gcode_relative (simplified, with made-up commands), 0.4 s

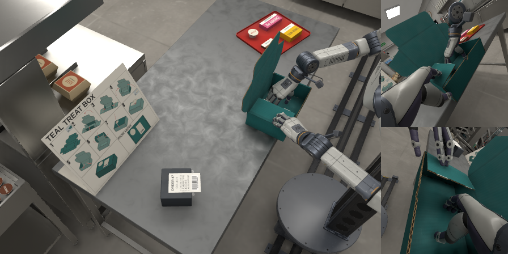R 391 -45 857, 0 0 -100, 46 89 0, 66, tips 14 7 124, 21 87 125, 4 88 125, -12 88 122, -27 91 109. L 298 116 913, 23 -25 -94, -78 54 -33, 66, tips 19 -37 125, 18 -114 120, 5 -122 120, -14 -117 118, -28 -103 103. Base. Camera 229 964 2010, 31 -50 -81, -85 -53 0

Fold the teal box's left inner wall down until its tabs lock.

T1 G91 G1 X0.0 Y0.0 Z0.0 A0.0 B0.0 C0.0 S69.4
T1 M100 (thumb) 1.7 -1.6 -0.4
T1 M100 (index) -1.1 0.9 -0.1
T2 G91 G1 X-0.4 Y0.4 Z-0.6 A-0.1 B-0.1 C0.0 S61.7
T2 M100 (middle) -0.5 4.9 3.0
